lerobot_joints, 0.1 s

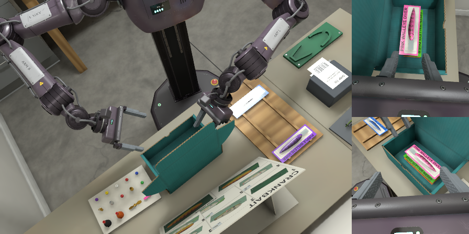R joints 38 93 -51 117 -36 30 -124, 449 -250 167, 29 73 -61, 93 -37 0, 110. L joints 52 29 -58 100 -63 -19 -117, 499 -59 111, 22 -62 -75, -96 -29 -4, 44. Torso joints 760. Base. Camera 924 -131 1067, -47 1 -88, 34 92 -17
{"right_j1.pos": 38.1, "right_j2.pos": 92.8, "right_j3.pos": -51.3, "right_j4.pos": 116.8, "right_j5.pos": -35.9, "right_j6.pos": 30.0, "right_j7.pos": -123.8, "right_grip.pos": 100, "left_j1.pos": 51.9, "left_j2.pos": 29.1, "left_j3.pos": -57.8, "left_j4.pos": 100.2, "left_j5.pos": -62.9, "left_j6.pos": -19.3, "left_j7.pos": -117.5, "left_grip.pos": 40, "t1.pos": 760.4, "forward.pos": 0.0, "left.pos": 0.0, "turn_left.pos": 0.0}

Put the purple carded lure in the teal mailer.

{"right_j1.pos": 38.1, "right_j2.pos": 92.8, "right_j3.pos": -51.3, "right_j4.pos": 116.7, "right_j5.pos": -35.9, "right_j6.pos": 30.1, "right_j7.pos": -123.8, "right_grip.pos": 100, "left_j1.pos": 49.1, "left_j2.pos": 37.8, "left_j3.pos": -55.1, "left_j4.pos": 106.5, "left_j5.pos": -63.2, "left_j6.pos": -15.5, "left_j7.pos": -118.1, "left_grip.pos": 40, "t1.pos": 760.4, "forward.pos": 0.0, "left.pos": -0.1, "turn_left.pos": 0.0}
